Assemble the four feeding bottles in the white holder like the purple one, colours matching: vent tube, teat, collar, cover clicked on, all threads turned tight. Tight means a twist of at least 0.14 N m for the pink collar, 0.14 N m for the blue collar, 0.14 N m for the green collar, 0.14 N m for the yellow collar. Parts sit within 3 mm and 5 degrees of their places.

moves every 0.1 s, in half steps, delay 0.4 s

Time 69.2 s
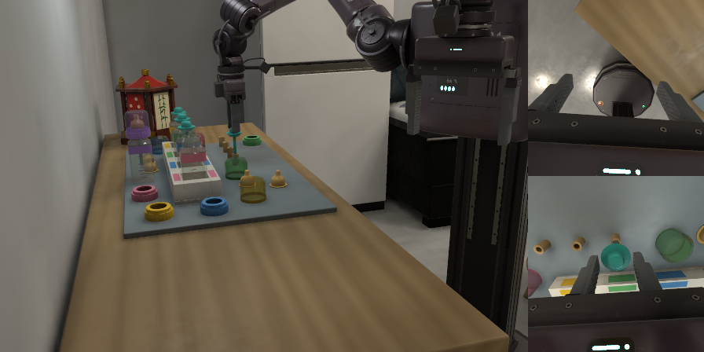C517 R480571571500600500524500403044e542475606 L565542416500600500423500563110e640465430

hold
hold
hold
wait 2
R503498499500500500493
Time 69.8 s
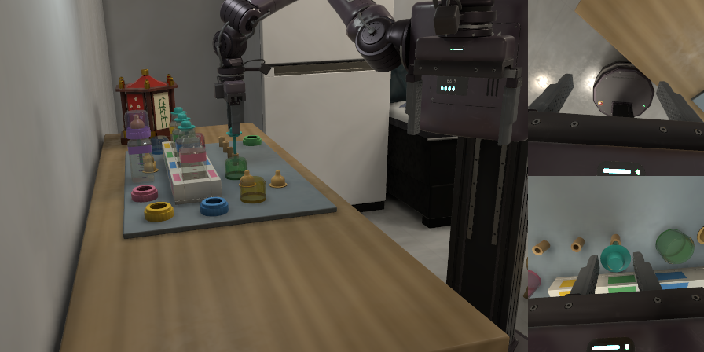C517 R480571571500600500524500403044e542475606 L565542416500600500423500563110e640465430

hold
R502490501
R503474502
R504460501
R503452499
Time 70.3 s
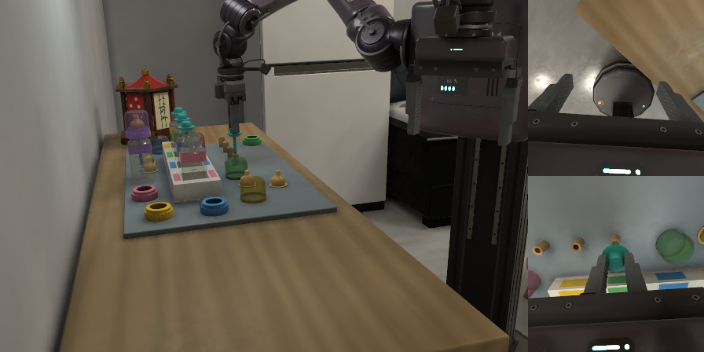C517 R480571571500600500524500403021e542475606 L565542416500600500423500563110e640465430

R501448496
R497448486
R491448467
R483450446
